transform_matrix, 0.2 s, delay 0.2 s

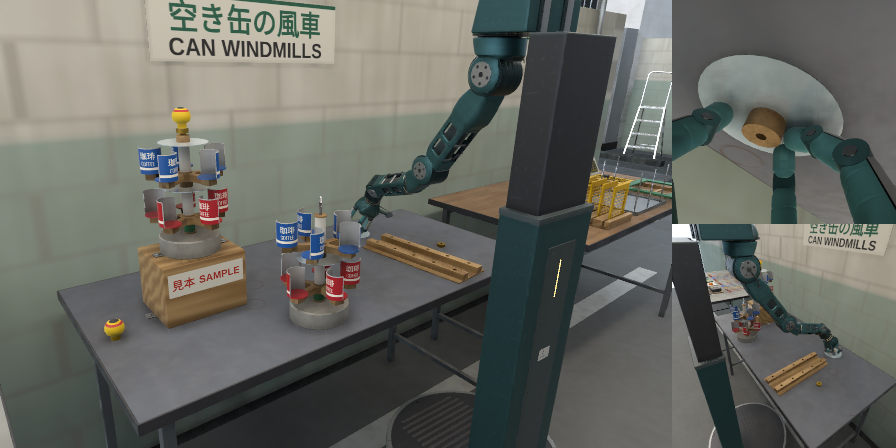R 649 -10 20, 42 25 -87, -51 86 0, 31, tips 0 -54 152, 8 5 153, -8 5 152. Base. Camera -748 1094 643, 76 -56 -32, -58 -81 2
matrix: -0.751 -0.511 0.418 0.649 -0.447 0.860 0.247 -0.010 -0.486 -0.001 -0.874 0.020; gripper: 0.031; thumb: 0.000 -0.054 0.152; index: 0.008 0.005 0.153; middle: -0.008 0.005 0.152
base: 0.000 0.000 0.000

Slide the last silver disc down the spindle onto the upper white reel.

gripper: 0.008; thumb: 0.000 -0.041 0.154; index: 0.004 0.003 0.150; middle: -0.004 0.003 0.149
